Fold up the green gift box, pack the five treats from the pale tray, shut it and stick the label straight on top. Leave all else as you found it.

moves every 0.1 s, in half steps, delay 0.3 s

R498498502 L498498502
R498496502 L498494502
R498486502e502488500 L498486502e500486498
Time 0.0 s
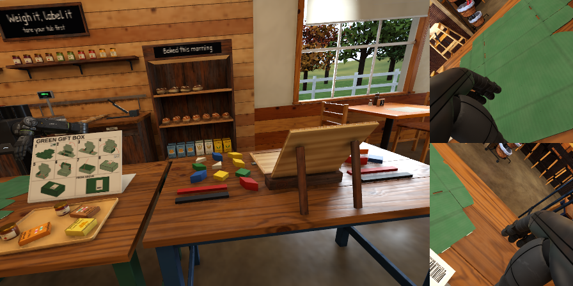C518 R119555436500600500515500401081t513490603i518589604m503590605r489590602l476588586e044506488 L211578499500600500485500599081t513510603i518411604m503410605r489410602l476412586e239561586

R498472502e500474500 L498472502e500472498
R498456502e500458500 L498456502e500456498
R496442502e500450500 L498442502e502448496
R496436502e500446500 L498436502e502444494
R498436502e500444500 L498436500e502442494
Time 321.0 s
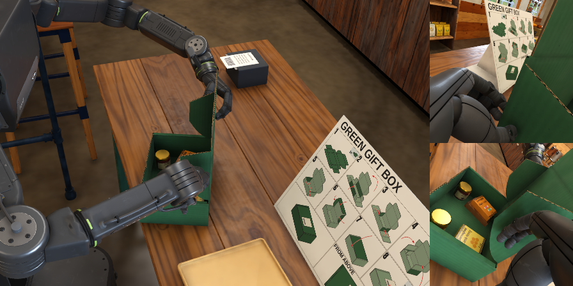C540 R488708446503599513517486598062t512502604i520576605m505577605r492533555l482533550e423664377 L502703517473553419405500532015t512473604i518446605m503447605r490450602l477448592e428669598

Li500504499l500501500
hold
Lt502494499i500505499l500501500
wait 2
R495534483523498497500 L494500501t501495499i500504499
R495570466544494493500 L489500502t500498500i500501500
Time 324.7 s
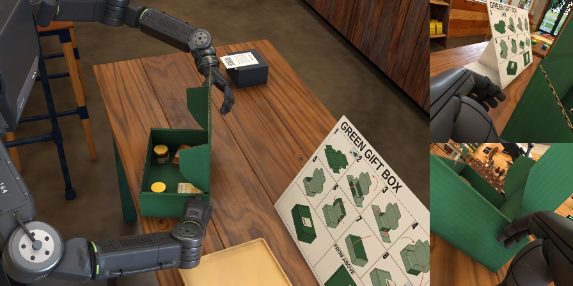C540 R491734451506588547513453587061t512502604i520576605m505576605r492533555l482533550e422683387 L500704526468553421407500538057t512495604i518426606m503426605r490425603l477424591e426669599

L497496477t501482499i499508500m500505499r500505500l500502500
L498496479t502471496i499515500m500508499
L500496480t502472494i499515499m500509499r500505500l500502499
Rm500503500 L500498482t500507501i501500500m500502501l499500499
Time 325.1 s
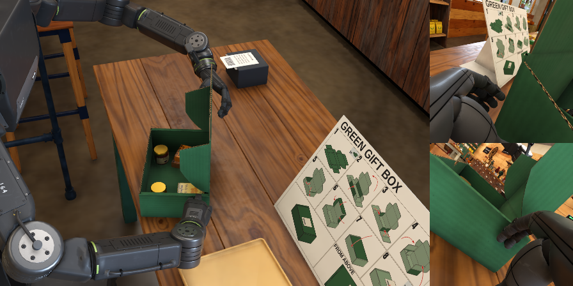C540 R491734451506588547513453587061t512502604i520576605m505576605r492533555l482533550e422683387 L499704523468553421407500537054t512493604i518426605m503426605r490426603l477427592e426669599

L500498482t500511502i501497500m500502501r500504500l499499499
L498498481t501502501i501502500m500500501r500508500l499502498
L499498484t501491499i500506500m500501500l499506498
L501498486t502490499
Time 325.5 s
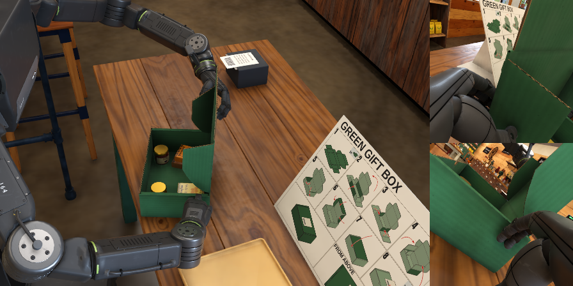C540 R491734451507588547512453587061t512502604i520576605m505576605r492533555l482533550e422683387 L499704520468553421407500537033t512480604i517436605m503434605r490432603l478432594e427669598

L504498489r500503500
Rm500504500 L504498489t502493499i500504500m500502500l500502500
L506498491t502492498i500505499m500503499r500502500
L506498493500498498500t502491498i500505499m500503499r500502500l500502500
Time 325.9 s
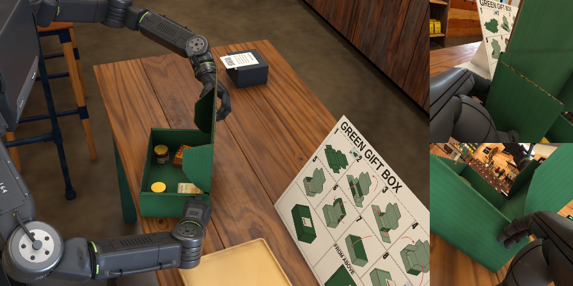C540 R491734451507588547512453587061t512502604i520576605m505576605r492533555l482533550e422683387 L499704517468553421407499537030t511479604i518439605m503434605r490439603l477438592e428669597

L505498495t502490498i500505499m500503500r500502500l500502500
L503496495t502490498i500505499m500502500
L503496496t502491498i500505499m500502500r500502500
L503496496t502490497i500506498m500503499r500502500l500502500
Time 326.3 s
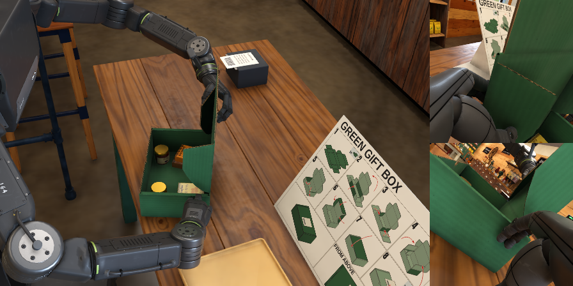C540 R491734451507588547512453587061t512502604i520576605m505576605r492533555l482533550e422683387 L501704516468553421407500537022t512475603i518443605m503437604r490442603l477440592e429669596

L502496498t502490497i500507499m500503500r500502500
L502496498t502490497i500507499m500503500l500502500
Lt501490497i500507499m500503500r500502500l500502500
Rm500503499 L500498500t501492498r500503500l500503500
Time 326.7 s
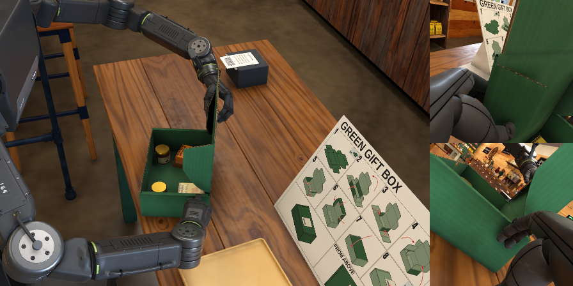C540 R491734451506588547513453587062t512502604i520576605m505577605r492533555l482533550e422683387 L502704515469553421407500537014t512469602i517446604m503441604r490444603l477442592e430669596

Li500506498m500502499
Lt502489495i500508497m500503499
Lt502485493i500510496
hold
Lt502484493i499512496m500503500r500501500l500501500
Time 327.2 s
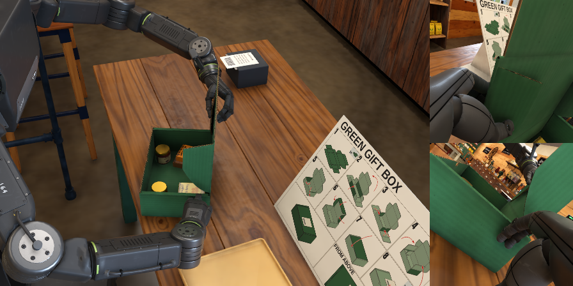C540 R491734451506588547513453587062t512502604i520576605m505576605r492533555l482533550e422683387 L502703515469553421407500537008t512467603i517448604m503444604r490447603l476446592e430669595

Rm501503500 Lt502483493i499513496
Lt502482492i499514495m500503499r500502500l500502500
Rm501502501 Lt502481491i500516494m500503499r500502500
Lt503479490i500518493m500504499r500502500l501502500
Lt503478489
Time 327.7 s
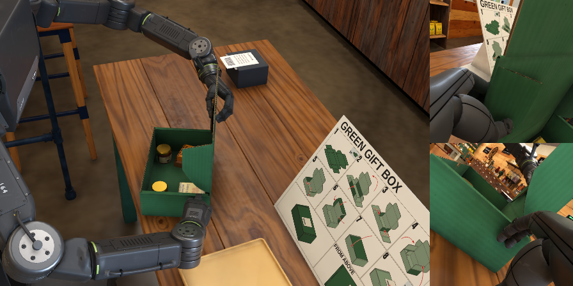C540 R491734451506588547513453587062t512502604i520576605m505577605r492533555l482533550e422683387 L502703515469553421407500536005t512465602i517448605m503448603r490448603l476447592e430669595

R498500502m500502500 Lt503477488i498519493
Lt503475486i498520492m501504498r500501500l500501500
Lt502480490i499515494
L500498500500504500500t502493498i503506498m500501500
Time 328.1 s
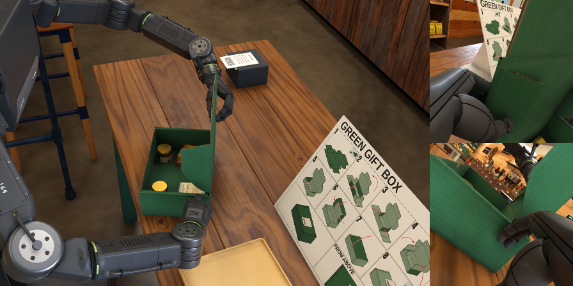C540 R491734451507588547513453587062t512502604i520576605m506577606r492533555l482533550e422683387 L502704515469553421407500536004t512465603i519448605m503450603r490451603l477449592e430669595

L500500502500506500500t501500500i504499500m499500500r500499500l500499500
L500498500500508500500t501501500i502499500m499499500r500498500l500498500
L498498500500508500500t501498499i501501500m500501500r500499500l500499500
L498498502t501499499i501500500m500499500r500499500l500499500
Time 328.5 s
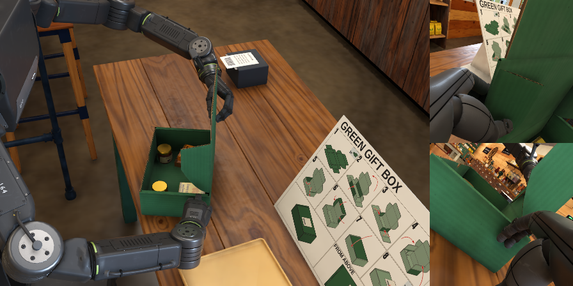C540 R491734451507588547513453587062t512502604i520576605m506577606r492533555l482533550e422683387 L502703515468553421407500537005t511466603i517448605m503449604r490451603l477450592e430669595

Rm499501499 L497498505500504500500t500500499i501498500m500497500r500497500l500497500
L494498509t500511500i501491500m500489501r500489500l500489500
L493498513t501507500i500496500m500495501r500495500l500495500
Rm500501500 L493498515t501512500i499492499m500493501r500493500l500493500
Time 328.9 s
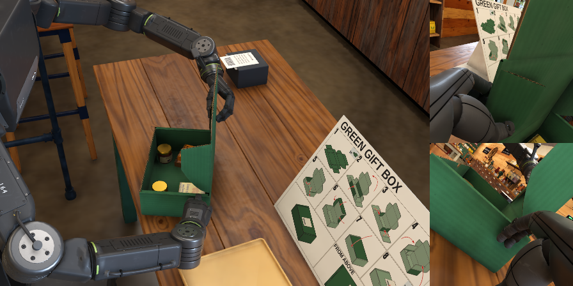C540 R491734451507588547512453587062t512502604i520576605m506577606r492533555l482533550e422683387 L502703515465553423409500541009t512469603i519446605m503448604r490449603l477448592e431670594

L495500515t501509500i499496499
L497500516t501514500i499492500m501491501r500492499l500491500
L496500518t501510500i499497500m501495500r500496499l500495500
Rm500501501 L497500522t501513499i500493500m500491500r500492500l500492500
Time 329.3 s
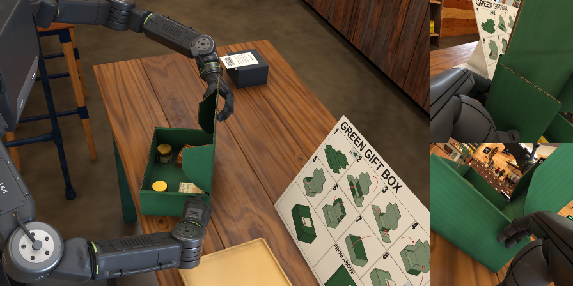C540 R491734451507588547512453587062t512502604i520576605m505576605r492533555l482533550e422683387 L502703517465553423409500541030t512481604i518437605m503440605r490441603l477439592e431670594

R498498500 L498500530t500503500i500496500m500495500r500495500l500496500
R497494493 L501498543t499503501i500491501m500491500r500491500l500492499e494494509
R499486487498500500500t500502500i500498500m500498500 L506492560t499500501i500494500m500494500l501495499e496490511
R500472480492504500500t500507500 L514476572497504493500t500502501i500496500m500495500r500494500e498486510
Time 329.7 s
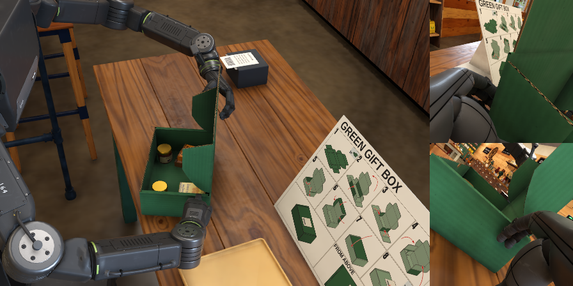C540 R491734451507588547512453587062t512502604i520576605m505577605r492533555l482533550e422683387 L502703520465553423409500541053t514496603i518430605m503430605r490432602l476430592e429670596

R501458474485508503500t501516500i500493500m500493499r500500498l500500498 L519458575497512487500t500503500i500498500m500497500r500495500l500498499
R505448477476512505500t500502500i500498500m500498500r500501500l501500500 L529436559492524470500t500503500i500498500r500496500l500497499
R508444481470516508500t500501500i500496500m500495500r500500501 L537420540489536455500t500503500i500498500m500498500r500496500
R511444486466518507500t500503500m500497500r500500501l500500501 L542412523487546444500t500503500i500497500m500497500r500497500l500497499
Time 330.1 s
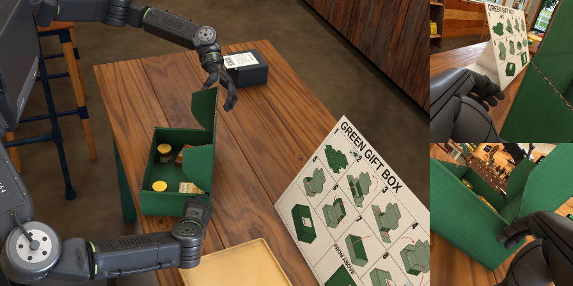C540 R491732449507589544513455588055t513507604i520574605m505575605r492533555l482533550e421682386 L503702530465553423409502542062t513497605i518423605m503423605r490424602l477424591e428669598

R513446488466518507500t501516498i499492500m500492499r500500498l500500499 L542414515488548442500l500498499
R508460493476512505500t499500500i500499500m500499500r500501500l500500501 L527436508490536459500r500499500l500498499
Rt500495500i501500500m500500501r500500501l500500501 L512464502495520476500t500501500r500499500l500498499
Ri501502500m500501501r500500501
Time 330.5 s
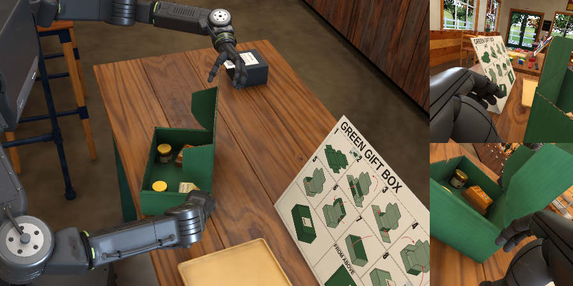C540 R493723445506596528523472593043t513513605i520569605m505569605r492534555l482533550e421673380 L509689538463558427423525559069t513501605i518420605m503420605r490420602l477421590e434667593

R498496500t500496500
L496498499
Rm500500499
hold
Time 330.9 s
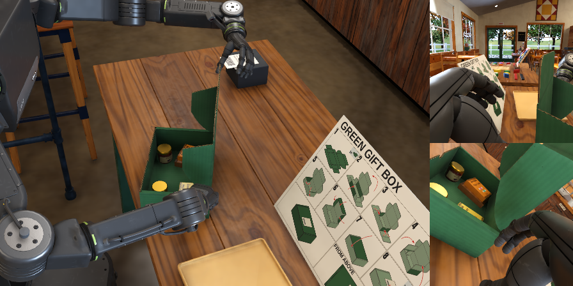C540 R493719444506598520527479594043t513512604i520568606m505568606r492534556l482533550e423669379 L512683538463561430436538567071t512502605i518419605m503419605r490419602l477419589e441663585

hold
L496498499
L496498499
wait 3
Lt500502500i500498500m500498500r500506500l500501501
Lt500505500i501495500m501495500r500529493l501516504
Lt500507499i502493499m502493500r501544474l505540496
Lt500506499i502495499m502493500r502536459l506547473
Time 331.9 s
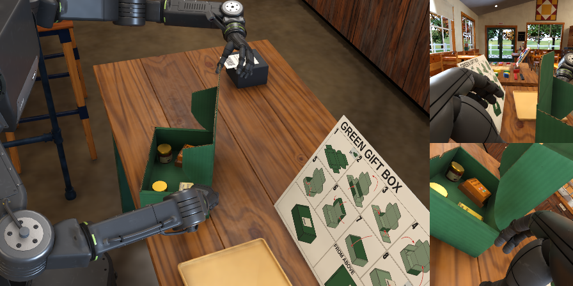C540 R494719444506598520527479594044t513511604i520568606m505568605r492534556l482533550e423669379 L512683538463561430436538567071t512502605i518419605m503419605r490419602l477418589e441663585

Lr502517464l503529459
Lr501503480l501508471
Ll500498487
Ll500500497
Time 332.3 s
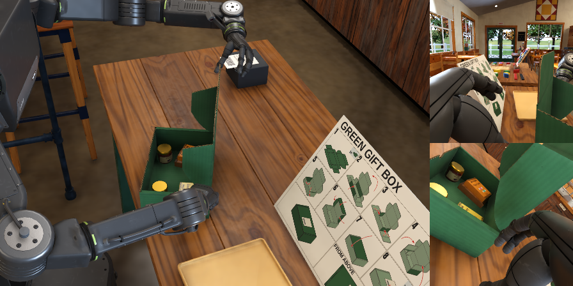C540 R494719444506598520527479594044t513511604i520568606m505568605r492534556l482533550e423669379 L512683538463561430436538567081t512509604i520412605m505412605r491463576l482460583e441663585

Lr500500499l500500498 B500504495
Ll500500498 B501515481
B503526466
L496500507 B504531460
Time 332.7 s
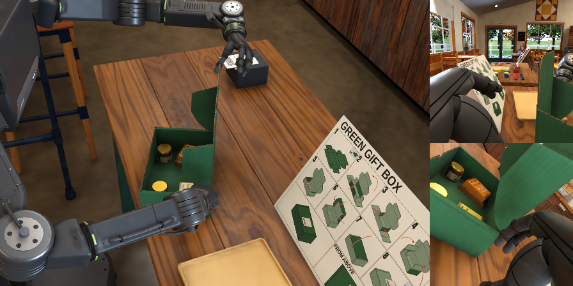C540 R494719444506598520527479594044t513511604i520568606m505568605r492534556l482533550e423669379 L512683538463561430436538567081t512511603i520411604m505410605r492466556l482468552e441663585

B503526468
B501514484
hold
hold
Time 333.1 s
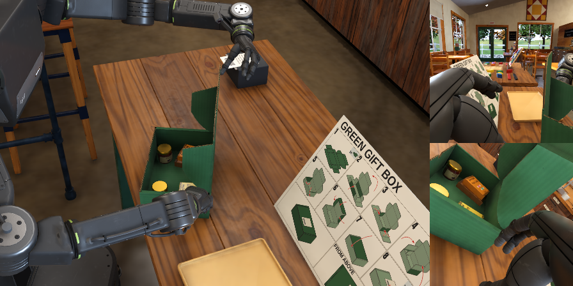C540 R490719443507598519535479591044t513511604i520568606m505568605r492534556l482533550e414669383 L516683535458561433441538572081t512511603i520411604m505410605r492466556l482468550e449663587

hold
hold
hold
hold
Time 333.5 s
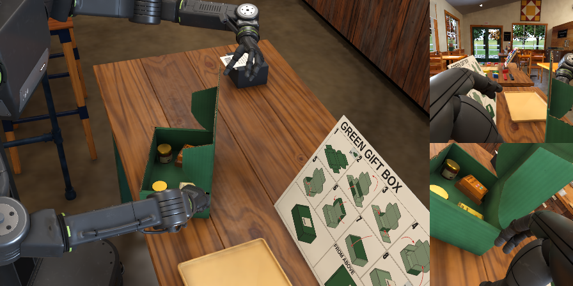C540 R489719443508598519537479590044t513511604i520568606m505568605r492534556l482533550e411669386 L518683534456561434443538573081t512511603i520411604m505410605r492466556l482468550e452663588

hold
hold
L477484465493512476500t500493502i500503501m500503500
L459472430487524454500t500488501i500508501m500508500
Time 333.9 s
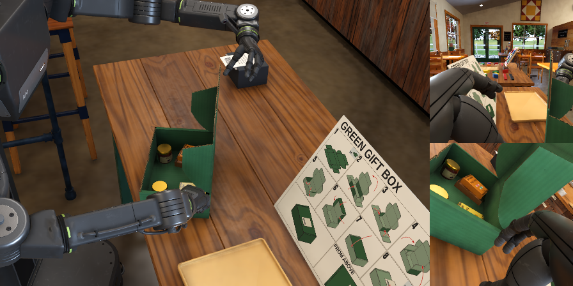C540 R489719443508598519537479590044t513511604i520568606m505568605r492534556l482533550e411669386 L518683534456561434443538573081t512511603i520411604m505410605r492466556l482468550e452663588

L458458397483530445500t500485501i500512501m500512500
L470450379484530450500t500489500i500511500m500512500
L482454370488524461500t500496500i500510500m500512500e528494434
L487460368490518469500t500496500i500503500m500505500e531488429
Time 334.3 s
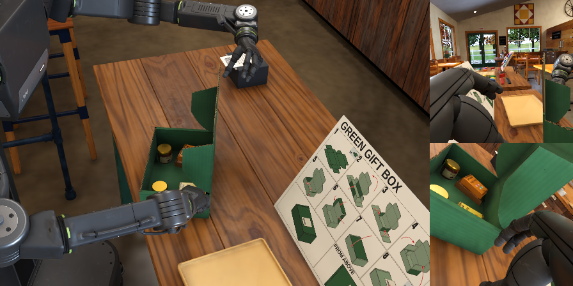C540 R489719443508598519537479590044t513511604i520568606m505568605r492534556l482533550e411669386 L515682529459564435452545575078t512504605i520415606m505414605r492466556l482468550e451665589

L483476376i500504500m500504500
L474484390498506489500t500491500m500503500r500500499l500499499
L448492424508504493500t500499500i500501500m500502500r499500500l500499500
L425494456516506493500t501493499i500503499m500504499r500500499l501500500
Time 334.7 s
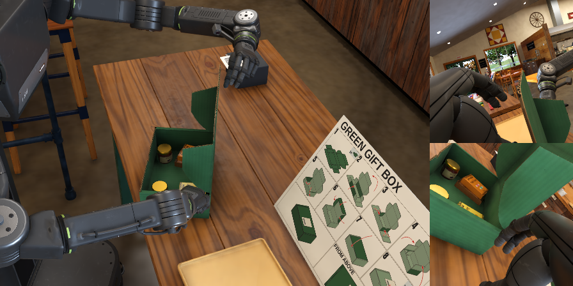C540 R489720443508598519537479590044t513511604i520568606m505568605r492534556l482533550e411669386 L512675509466569436476560577054t512494605i520428606m505428605r492466556l482468550e455665580

L405496486524508491500t500502500i500501500m500500499r500500501e484490556
R503496507498498502500t500503500i500497500m500498500 L396498501529510490500m500499500e483480564
R527484518482494507500t500505500i500495500m500495500 L391504506531512490500t500505500i500499500e483474560
R554476536467486512500t500505500i500495500 L390512508531512490500e485472552
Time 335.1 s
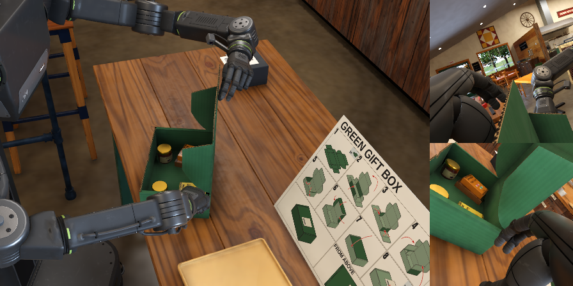C540 R489720442508598519537479590044t513511604i520568606m505568605r492534556l482533550e411668386 L506673493467572439483559579045t513489605i520430605m505431605r491466555l482467550e456665577

R574490558465476511500t500504500i500494500m500496500 L392520508533512490500t502503500
R579518580472466506500t500504500m500496500 L396530509533510490500
R574544597483462503500t500504500m500496500 L400538508533510490500t503503500
R565556608492460500500t500504499i499497499m500498500l500500499 L405546507530510492500
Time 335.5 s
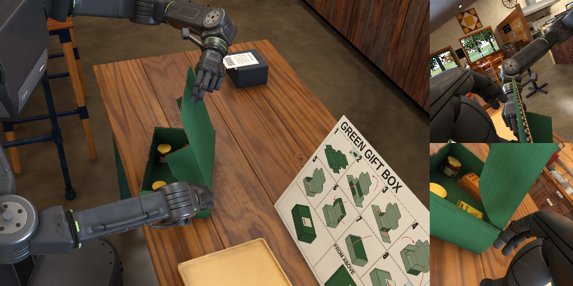C540 R492718445504599512535487593036t513515604i520564606m505563605r492534556l482533550e417668389 L489674493469583454491545589048t511490604i520431605m505430605r492466556l482467550e453661587

R547550616496470499500t501514497i499492498m500494498r500500498l500500498 L409552504529510490500t504502500
R530538623498480498500t500501500i500498500m500499500r500499500l501500500 L415560505527508489500e498486508
R513526625t500508498i500497499m500496499r500500499l501500499 L420566504526506485500t503500500e499490504
R503518623t499494502i500504501m500503502r500500501l500500501 L426570503524506483500
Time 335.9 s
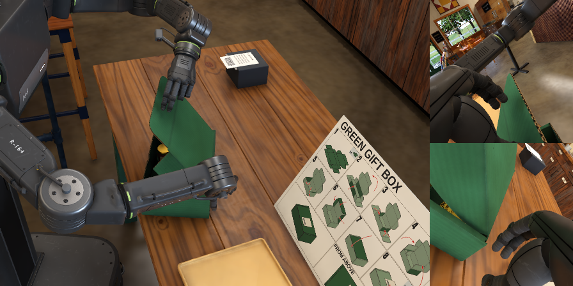C540 R505723458499600501516499599027t513519604i520559605m505559605r492534556l482533550e436670408 L472680495472592473498528596050t511492604i520430605m505430605r492466556l482467550e451658593

R487512601m500502501 L434576503521504480500
R478506575m500503501l500500501 L441580500517504477500t502499500
R477502542t500497500e501502504 L447584501515502477500
L453582498513502476500
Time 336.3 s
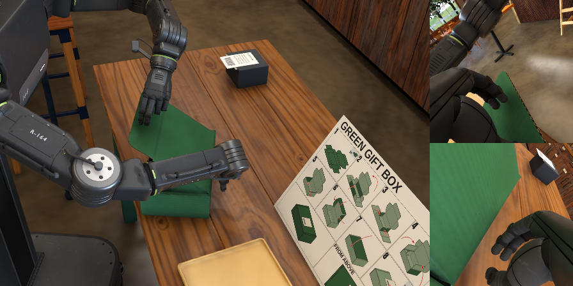C540 R509729478499600500507500600017t513526603i520555604m505556604r492534555l482533549e444673425 L460691496479597488504513599050t513492604i520430605m505430605r492466556l482467550e450656594

L467558499510502484500t500499501
hold
L492510500t499499500
L496502501500500498500
